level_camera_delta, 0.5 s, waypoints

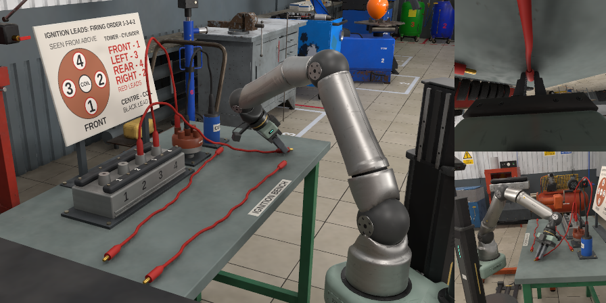R 179 560 1536, 61 76 22, -34 -1 94, 14. Base. Camera 1397, 0 35 94, 100 0 0

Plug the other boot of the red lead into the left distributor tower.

R497485499500501505486 B500500500
